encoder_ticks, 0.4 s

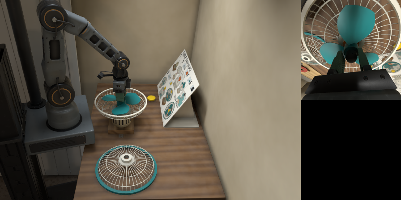R joints -7 -3 140 0 43 -149, 333 32 191, 0 0 -100, 41 91 0, 37. Torso joints 543. Base. Camera 96 -1012 901, 29 77 -56, 95 -32 5
1971,2012,3646,2048,2533,349,37,543,0,0,2048

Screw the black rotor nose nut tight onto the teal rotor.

1971,2011,3647,2048,2532,306,23,543,0,0,2048
